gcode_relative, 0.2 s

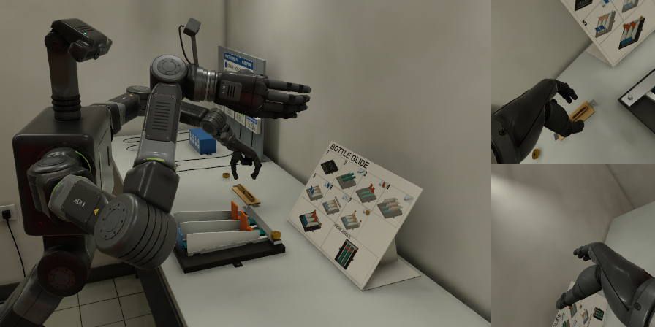R 470 -244 547, 83 54 -11, 54 -84 -8, 96, tips 15 -12 123, 21 106 124, 4 106 125, -13 107 122, -28 104 102. L 481 365 113, 1 0 -100, -100 -8 0, 46, tips 15 -16 124, 24 -78 126, 7 -77 125, -10 -40 66, -22 -39 59. Base. Camera 275 -1138 721, 13 93 -35, 99 -13 2

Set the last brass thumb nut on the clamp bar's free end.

T2 G91 G1 X-7.0 Y44.1 Z-5.9 A0.0 B0.0 C7.6 S46.6
